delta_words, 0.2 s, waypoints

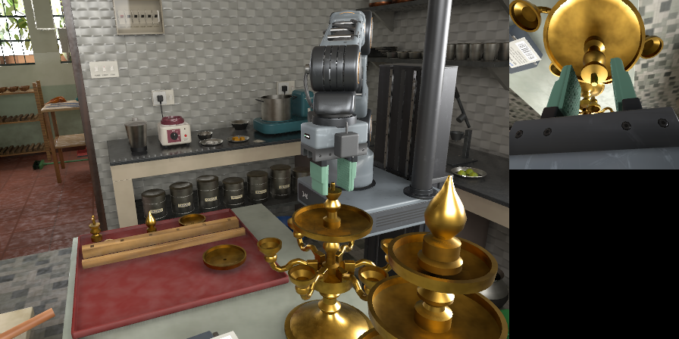R 124 231 628, 0 100 -1, 94 0 35, 38. Base. Camera 528, -1 31 95, 100 3 0

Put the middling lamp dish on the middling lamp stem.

R left 3 up 33 away 28 tipaway 1 ccw 3 tipright 1 close 18 B500500500
